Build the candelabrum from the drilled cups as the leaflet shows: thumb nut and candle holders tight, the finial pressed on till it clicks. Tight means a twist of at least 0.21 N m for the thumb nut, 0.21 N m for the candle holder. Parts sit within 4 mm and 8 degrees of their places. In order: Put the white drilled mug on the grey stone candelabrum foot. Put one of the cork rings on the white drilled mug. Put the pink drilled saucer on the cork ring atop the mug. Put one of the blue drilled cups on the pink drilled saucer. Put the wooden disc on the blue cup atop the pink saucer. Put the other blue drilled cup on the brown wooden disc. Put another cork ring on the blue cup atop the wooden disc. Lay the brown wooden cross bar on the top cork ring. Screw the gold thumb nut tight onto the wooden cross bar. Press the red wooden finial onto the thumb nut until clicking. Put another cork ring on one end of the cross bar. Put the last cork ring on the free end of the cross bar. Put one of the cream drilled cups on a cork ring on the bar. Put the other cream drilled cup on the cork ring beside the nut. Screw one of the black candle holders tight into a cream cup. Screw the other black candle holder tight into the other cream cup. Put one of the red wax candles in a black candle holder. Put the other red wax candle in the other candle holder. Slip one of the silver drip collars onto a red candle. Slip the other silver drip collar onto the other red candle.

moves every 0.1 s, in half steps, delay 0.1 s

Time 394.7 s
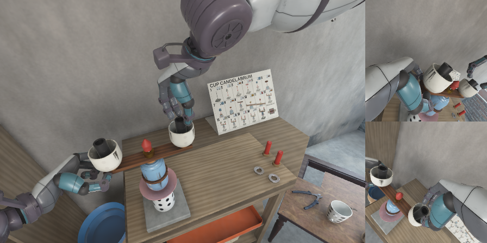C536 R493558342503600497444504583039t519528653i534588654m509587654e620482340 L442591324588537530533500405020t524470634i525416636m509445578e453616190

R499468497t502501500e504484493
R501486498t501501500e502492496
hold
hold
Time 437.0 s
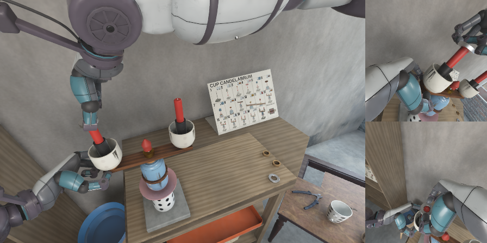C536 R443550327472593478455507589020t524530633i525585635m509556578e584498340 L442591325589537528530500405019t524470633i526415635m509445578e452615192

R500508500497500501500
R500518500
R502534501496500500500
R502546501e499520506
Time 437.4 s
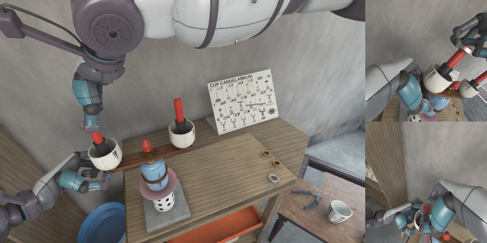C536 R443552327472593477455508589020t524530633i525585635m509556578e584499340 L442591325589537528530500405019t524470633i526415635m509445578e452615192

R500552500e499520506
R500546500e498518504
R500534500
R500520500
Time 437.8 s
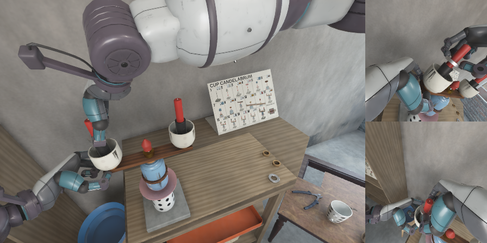C536 R443562327472593476455509589020t524530633i525585635m509556578e584504341 L442591325589537528530500405019t524470633i526415636m509445578e452615192

hold
hold
hold
Rt500504499i501495499
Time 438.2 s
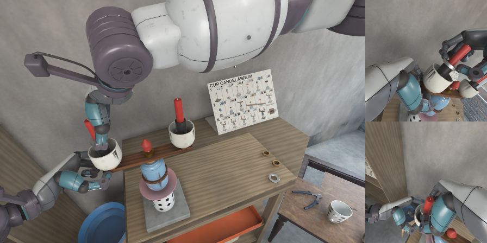C536 R443563327472593476455509589020t524530633i525585635m509556578e584505341 L442591325589537528530500405019t524470633i526415636m509445578e452615192

Rt500501500i500498500
Rt500499500i500501500
hold
Rt500499500i500502500
R500498500t500498500
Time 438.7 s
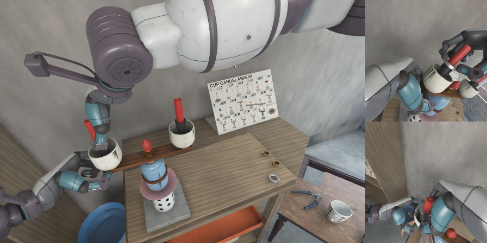C536 R443563327472593476455509589021t524529633i525586635m509556578e584505341 L442591325589537528530500405019t524470633i526415636m509445578e452615192

R504486505t500496500i499503500
R509470509t500493502i499507501m500499504
R518442517t500494503i499507503m500498509
R524418519m500498509e530460500
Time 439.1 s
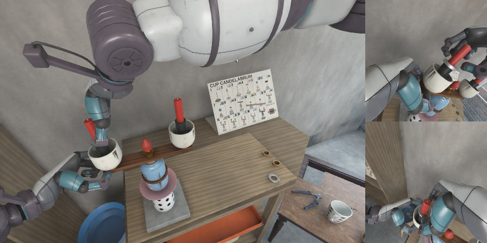C536 R444560328472593476455509589029t524524635i525591636m509555580e585504342 L442591325589537528530500405019t524470633i526415636m509445578e452615192

R522398518m500499509e528450494
R516392513m500500506e519448490
R508388506e509452487
R507396504503500499500m500501502e508454486
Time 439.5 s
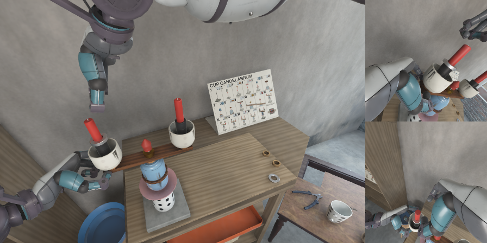C536 R449536331472593476455509589032t524522636i524594638m509554592e590493340 L442591325589537528530500405019t524470633i526415635m509445578e452615192

R528410506e527458492
R556436514
R580488520
R591534521500498500500
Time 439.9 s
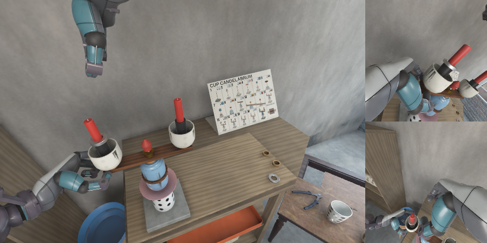C536 R456523333471593477455508589032t524522636i524594638m509555593e595487339 L442591324589537528530500405019t525470633i526415636m509445578e452615192

R592562522e594532527
R591564521502500501500e597530522
R589562520e593532518
R592564519e592538515
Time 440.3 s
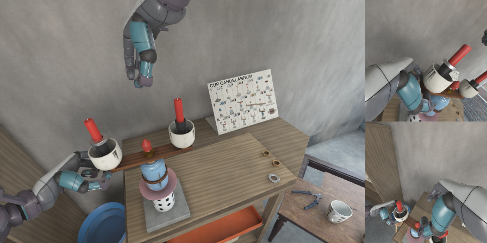C536 R477536337470593479454506589032t524522636i524594638m509555593e619494345 L442591324589537528530500405019t525470633i526415636m509445578e452615192

R591562521e592540510
R591564521e592540506
R591564521501498498500e595538501
R591566521
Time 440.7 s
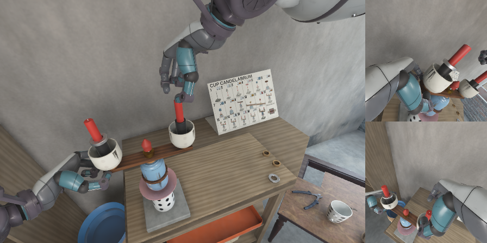C536 R493547341470593479455506589032t524522636i524594638m509555593e634500346 L442591325588537528530500405019t524470633i526415636m509445578e452615192

R589560520
R591564521
R591564521500500500500e594542482
R591564521e595536476
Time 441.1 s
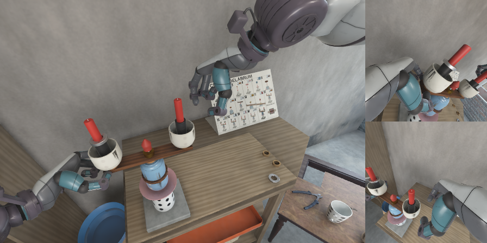C536 R512560345471593479454505589032t524522636i524594638m509555593e653510345 L442591325589537528530500405019t524470633i526415636m509445578e452615192

R590562518
R590566518501500498500
R587568519
R585572518
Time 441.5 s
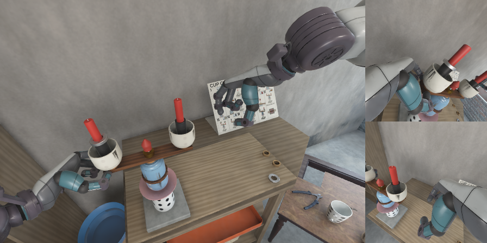C536 R533575349471594481454504589032t524522636i524594638m509555593e676520337 L442591325589537528530500405019t524470633i526415636m509445578e452615192

R580574515502500501500
R578578515e573532457
R575582513e566528458
R571584511e560528459
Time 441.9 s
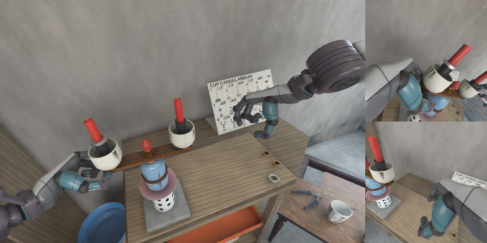C536 R549591352470594482454503589032t524522636i524594638m509555593e692527329 L442591325589537528530500405019t524470633i526415636m509445578e452615192

R568588509500500500500e553528460
R566590508
R564590507502500501500
R565594505
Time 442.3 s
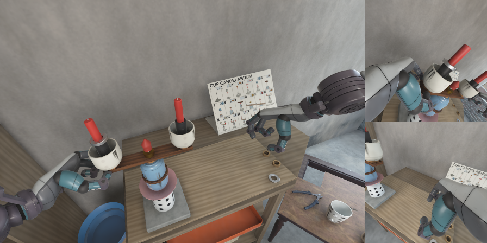C536 R561607354470594482454503589032t524522636i524594638m509555593e700531322 L442591325588537528530500405019t524470633i526415636m509445578e452615192

R566592508
R565590510
R564592507503500499500
R564590507
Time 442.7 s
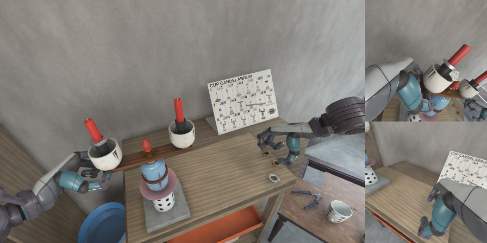C536 R576628355471594483454502589032t524522636i524594638m509555593e708536314 L442591325589537528530500405019t524470633i526415636m509445578e452615192

R562588506
R560584507
R547566505
R532542504
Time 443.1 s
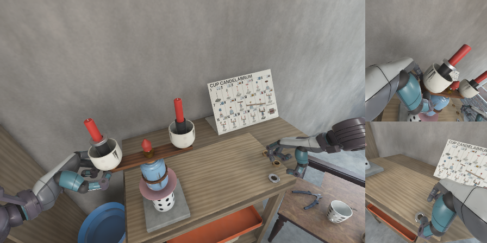C536 R587643356471594483454501589032t524522636i524594638m509555593e711538311 L442591325589537528530500405019t524470633i526415636m509445578e452615192

R515520501
hold
hold
hold
hold
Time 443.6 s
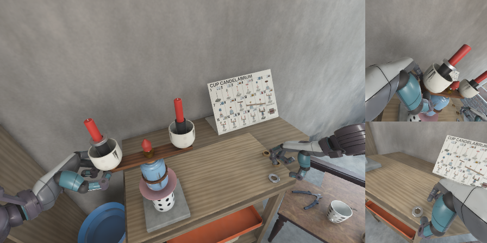C536 R589647357471594484454501589032t524522636i524594638m509555593e711538311 L442591325589537528530500405019t524470633i526415636m509445578e452615192

hold
R497498501
hold
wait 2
R493510496
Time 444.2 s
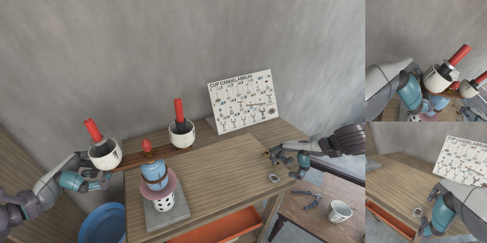C536 R589647357471594484454501589032t524522636i524594638m509555593e711538311 L442591325589537528530500405019t524470633i526415636m509445578e452615192

R483522493
R475538491e470510531
R472544492502500501500e463514535
R477544492
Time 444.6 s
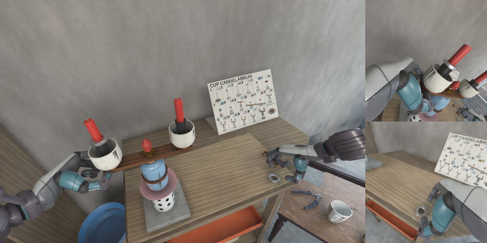C536 R586652356471594484454501589032t524522636i524594638m509555593e708540314 L442591324589537528530500405019t525470633i526415636m509445578e452615192

R486538492
R494526494
R495516497
hold
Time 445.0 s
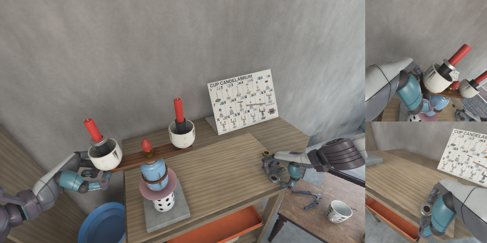C536 R583659355470594485454500589032t524522636i524594638m509555593e703543319 L442591325589537528530500405019t524470633i526415636m509445578e452615192

Ri499501500
Ri499501501
hold
Rt500502497i500499498
R501504498498502499500t500506497i501496498
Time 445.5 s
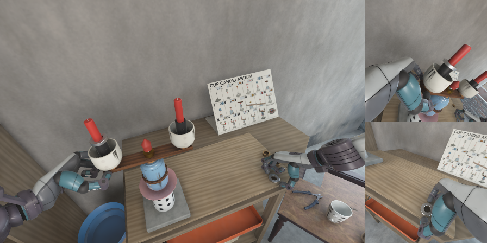C536 R582659355470594485454500589032t524521637i524593637m509555593e703543319 L442591324589537528530500405019t524470633i526415636m509445578e452615192

Rt500501500
Ri501496500
Rt500499501i501495500
Ri501495500
